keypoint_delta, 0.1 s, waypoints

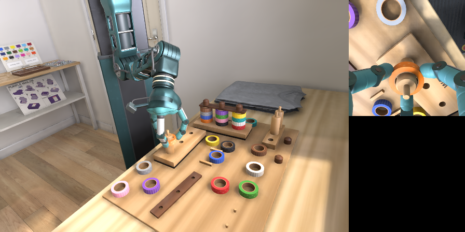R -52 351 555, 0 100 0, 25 0 97, 41, tips 0 -29 152, 25 14 152, -25 14 152. Base. Camera 436, -4 45 89, 100 10 0

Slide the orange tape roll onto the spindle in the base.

R500528500505501516497500488t500507498i491495497m510494497 B500500500
